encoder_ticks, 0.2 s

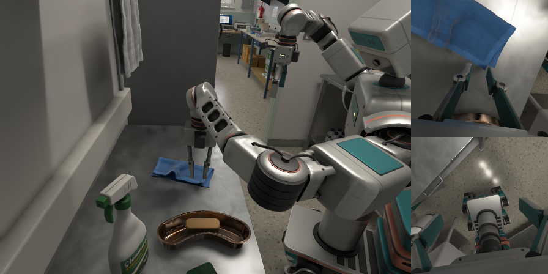R joints 136 13 -94 93 -87 114 -137, 419 -11 1175, 0 0 -100, 0 -100 0, 144. L joints 98 54 -84 97 135 -121 19, 570 359 965, 0 0 -100, -92 -40 0, 31. Torso joints 246. Camera 280 980 1474, 35 -80 -48, -90 -43 6
3594,2191,982,3108,1055,3348,487,144,3165,2660,1087,3148,3582,668,2259,31,246

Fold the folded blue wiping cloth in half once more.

3594,2190,982,3108,1055,3349,487,144,3145,2652,1104,3160,3575,664,2181,30,246
